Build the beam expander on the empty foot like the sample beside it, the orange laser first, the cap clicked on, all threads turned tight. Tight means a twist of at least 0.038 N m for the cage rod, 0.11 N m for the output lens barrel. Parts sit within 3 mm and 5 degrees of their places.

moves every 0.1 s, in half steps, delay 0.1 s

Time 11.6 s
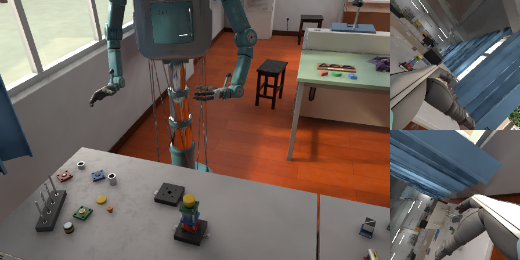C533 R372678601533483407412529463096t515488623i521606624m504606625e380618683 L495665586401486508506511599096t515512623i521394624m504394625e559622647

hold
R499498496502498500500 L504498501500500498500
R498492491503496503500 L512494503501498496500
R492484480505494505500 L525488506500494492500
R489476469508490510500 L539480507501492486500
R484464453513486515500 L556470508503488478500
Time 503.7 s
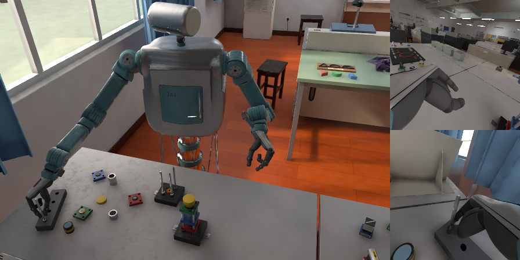C533 R343725453518588456410497456000t515537624i516555625m507544564e375677555 L546687471446562443428500569012t515472624i515434625m506456574e576693576

R500494500
R500488500
R500482502
R500478502
R500476500
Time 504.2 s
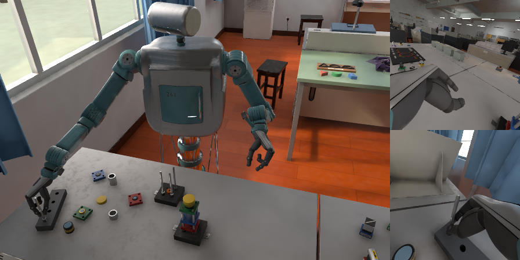C533 R343722453518588456410497456000t515537624i516555625m507544563e374677556 L546687471446562443428500569012t515472624i515434625m506456574e576693576

R500474500
R500468500
R500464500
R500462500
R500464500
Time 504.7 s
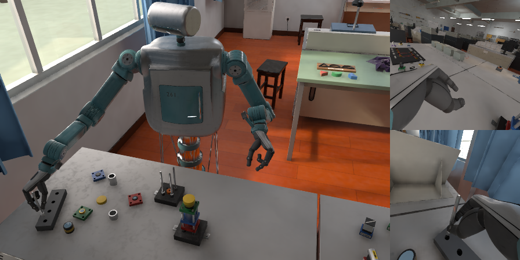C533 R343714453518588456410497456000t515537624i516555625m507544563e372675557 L546687471446562443428500569012t515472624i515434625m506456574e576693576

R500474500
R500484500
R500492500
hold
hold
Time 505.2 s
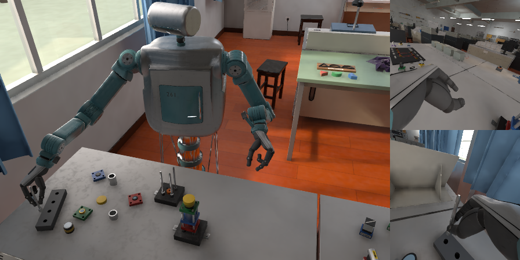C533 R343709453518588456410497456000t515537624i516555625m507544563e371674557 L546687471446562443428500569012t515472624i515434625m506456574e576693576

R500500500
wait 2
B499503500
B496512499
B491525499
B487538499
B484548498
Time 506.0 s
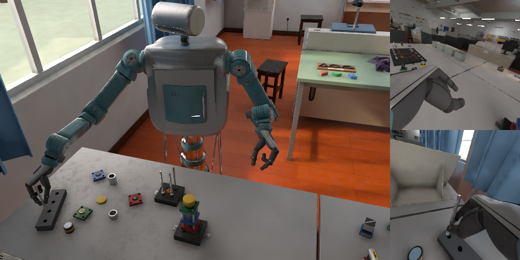C533 R352709455518588456410497456000t515537624i516555625m507544563e381674559 L556687473446562443428500569012t515472624i515434625m506456574e586693578

B482554497
B481557497
B481557498
B482553498
B484547498
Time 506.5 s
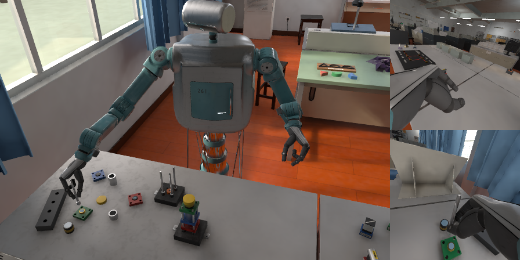C533 R383709462517588456410496457000t515537624i516555625m507544563e412674565 L587687477445561444428500570012t515472624i515434625m506456574e617693583

B487538498
B491526499
B495513499
hold
hold
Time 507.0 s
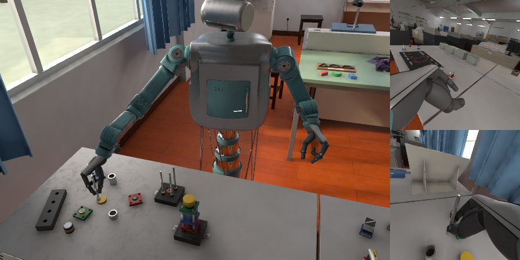C533 R395709465517588456410496458000t515537624i516555625m507544563e425674568 L599687479445561444429500570012t515472624i515434625m506456574e630693585

R498500500
hold
hold
hold
hold
R503500505
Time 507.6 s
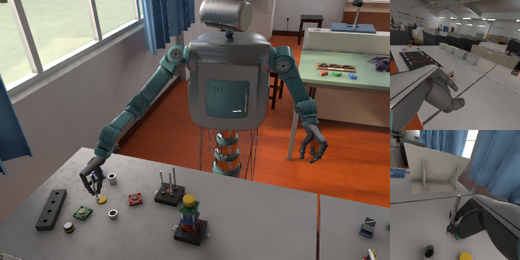C533 R394709465517588456410497457000t515537624i516555625m507544563e425674568 L598687479445562444429500570012t515472624i515434625m506456574e629693584

R507500514500498500500
R515502526500494500500
R520502537500492500500
R530504550500490500500
R540506560500488500500
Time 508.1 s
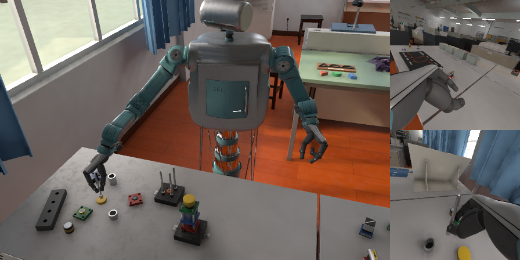C533 R398710471519588457411496454000t515537624i516555625m507544563e422677578 L598687479445562444429500570012t515472624i515434625m506456574e629693584

R551508567500486500500
R558508570500484500500
R567508566500484498500
R573508559500484498500e491500566
R579508550500484498500
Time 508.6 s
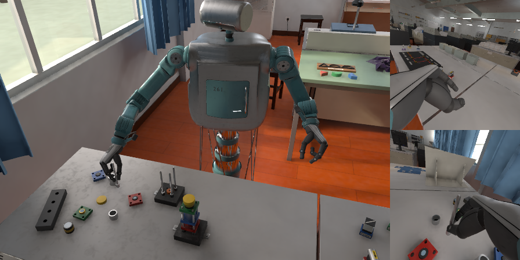C533 R413712489524588459418496443000t515537624i516555625m507544563e419680597 L598687479445562444429500570012t515472624i515434625m506456574e629693585

R585510542502482500500
R590510530500482500500
R592510519500484498500
R593508506500484498500
R591506498500484500500
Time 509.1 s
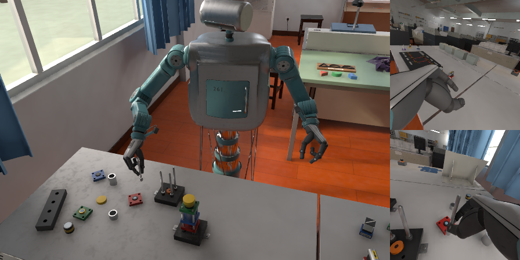C533 R437714498530588464428497431000t515537624i516555625m507544563e424684603 L598687479445562444429500570012t515472624i515434625m506456574e629693585

R582506492500486500500
R572508487500488500500
R558510488500490498500e519514478
R543512491500492498500e514508485
R528518496500494500500e512508492
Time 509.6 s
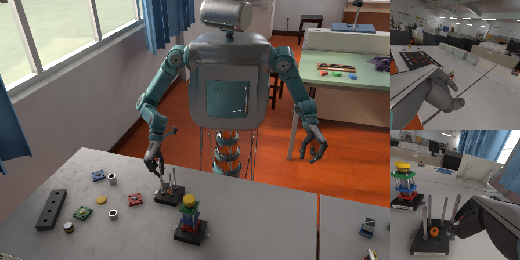C533 R455716496534588467435497424000t515537624i516555625m507544563e430689599 L599687479445562444429500570012t515472624i515434625m506456574e629693584

R517522498e511508498
R506520499
R500514498
R500510500
hold
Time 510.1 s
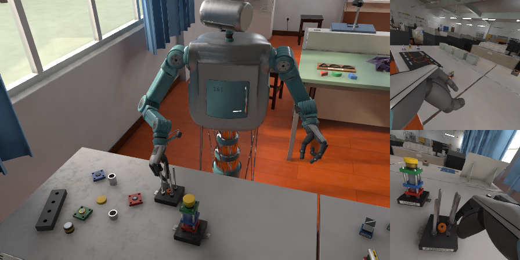C533 R459721495535588468437497422000t515537624i516555625m507544563e432690598 L598687479445562444429500570012t515472624i515434625m506456574e629693584

hold
R500500500
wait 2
R500500500
R500502500
R500504500
R500504500
hold
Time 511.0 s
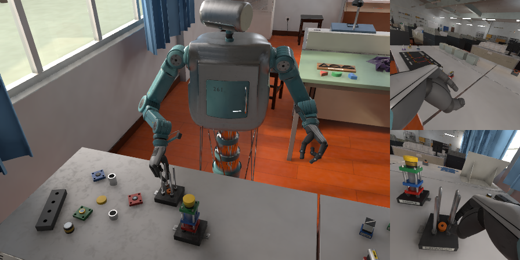C533 R459722495535588468437497422000t515537624i516555625m507544563e432691598 L598687479445562444429500570012t515472624i515434625m506456574e629693584

R500502500
R500502500
R500504500
R500504500
R500504500
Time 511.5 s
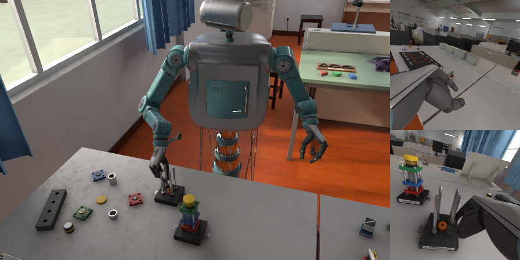C533 R459723495535588468437497422000t515537624i516555625m507544563e432691598 L598687479445562444429500570012t515472624i515434625m506456574e629693584

R500504500
R500504500
hold
hold
R500502500
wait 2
R500502500500504500500
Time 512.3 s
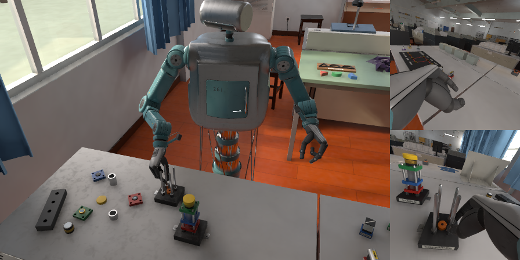C533 R459723495535588468437496422000t515537624i516555625m507544563e433691599 L598687479445562444429500570012t515472624i515434625m506456574e629693584

R502502500500510500500
R502502500500516500500
R502502500502522500500
R504502501502530500500
R504502501500536500500
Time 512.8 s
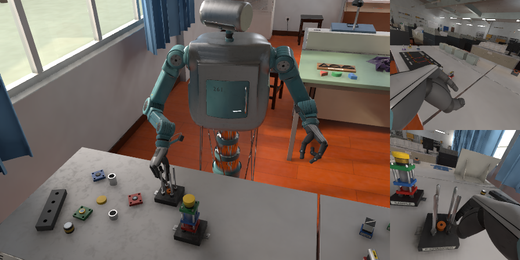C533 R459723495529588463425497434000t515537624i516555625m507544563e440695598 L598687479445562444429500570012t515472624i515434625m506456574e629693584

R504502501500538500500
R504502501500538500500
R504502501500538500500e551516483
R504502501500538500500
R504502501500538500500
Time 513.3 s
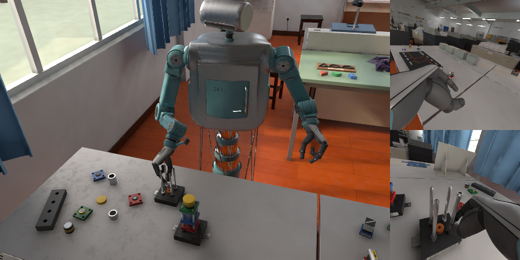C533 R459723495515588455407497463000t515537624i516555625m507544563e454700595 L598687479445562444429500570012t515472624i515434625m506456574e629693584

R504502499502538500500e539506472
R504502499502538500500e522500464
R504502499500538500500e515496462
R504502499500538500500e517496461
R504502499500536500500
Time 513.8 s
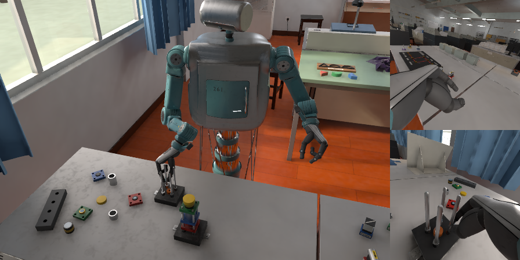C533 R459723496499588453400497496000t515538624i516555625m507544563e461700586 L598687479445562444429500570012t515472624i515434625m506456574e629693584

R504502499500532500500
R504502499502526500500
R502500498502518500500
R500500498500512500500
R500502498
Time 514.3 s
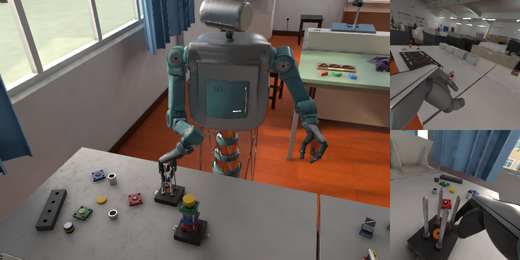C533 R460723495489588454402497517000t515538624i516555626m507544563e468700580 L598687479445562444429500570012t515472624i515434625m506456574e629693584

R500502500500504500500
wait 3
Rt501505498i501495498
Rt499500500i500499500
Rt500499500i500501500
Rt500498500i500502500
Ri500502500
